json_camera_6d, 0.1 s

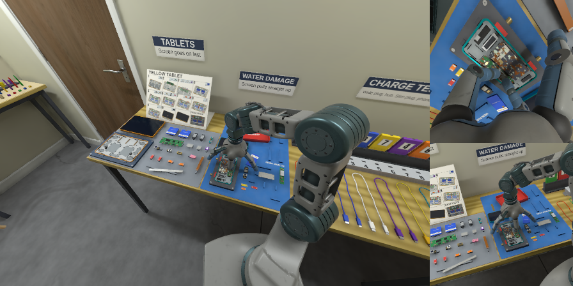R 81 98 735, 1 70 71, 29 -68 67, 12, tips 0 -16 157, 112 0 147, 0 14 157, -110 0 149. Base. Camera 632, 0 -70 -72
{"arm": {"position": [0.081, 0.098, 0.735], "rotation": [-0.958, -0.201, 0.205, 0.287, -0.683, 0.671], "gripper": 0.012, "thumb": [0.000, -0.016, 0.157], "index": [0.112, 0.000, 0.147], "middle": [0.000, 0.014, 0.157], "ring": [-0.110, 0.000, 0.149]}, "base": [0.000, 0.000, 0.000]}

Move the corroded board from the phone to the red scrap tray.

{"arm": {"position": [0.081, 0.093, 0.729], "rotation": [-0.958, -0.202, 0.204, 0.287, -0.683, 0.672], "gripper": 0.000, "thumb": [0.000, -0.007, 0.152], "index": [0.105, 0.000, 0.151], "middle": [0.000, -0.001, 0.149], "ring": [-0.103, 0.000, 0.153]}, "base": [0.000, 0.000, 0.000]}
